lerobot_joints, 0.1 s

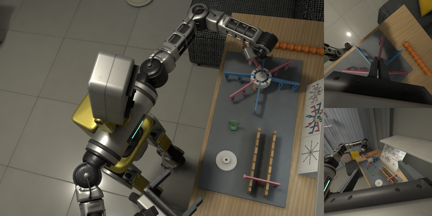R joints 70 49 -18 115 -64 74 -12, 374 -117 512, 23 93 -29, 97 -21 10, 110. L joints 99 87 -94 95 -101 115 147, 309 546 214, -31 24 -92, 62 79 0, 5. Torso joints 465. Base. Camera 543 -226 1443, -33 28 -90, 85 50 -16
{"right_j1.pos": 70.5, "right_j2.pos": 48.9, "right_j3.pos": -17.9, "right_j4.pos": 114.8, "right_j5.pos": -64.3, "right_j6.pos": 73.9, "right_j7.pos": -12.1, "right_grip.pos": 100, "left_j1.pos": 98.6, "left_j2.pos": 86.7, "left_j3.pos": -93.9, "left_j4.pos": 95.1, "left_j5.pos": -101.2, "left_j6.pos": 114.5, "left_j7.pos": 147.3, "left_grip.pos": 4, "t1.pos": 464.6, "forward.pos": 0.0, "left.pos": 0.0, "turn_left.pos": 0.0}

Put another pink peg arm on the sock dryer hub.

{"right_j1.pos": 70.5, "right_j2.pos": 49.0, "right_j3.pos": -18.0, "right_j4.pos": 114.8, "right_j5.pos": -64.4, "right_j6.pos": 74.0, "right_j7.pos": -12.2, "right_grip.pos": 100, "left_j1.pos": 94.1, "left_j2.pos": 88.1, "left_j3.pos": -96.0, "left_j4.pos": 90.1, "left_j5.pos": -101.2, "left_j6.pos": 108.8, "left_j7.pos": 150.2, "left_grip.pos": 0, "t1.pos": 464.6, "forward.pos": 0.0, "left.pos": 0.0, "turn_left.pos": 0.0}
